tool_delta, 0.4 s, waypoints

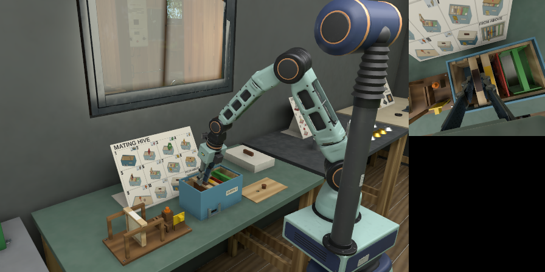R 1 622 1184, -22 94 25, 76 0 66, 21. Base. Camera 760, 0 34 94, 100 -1 0

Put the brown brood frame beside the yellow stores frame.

R500500501500500500515
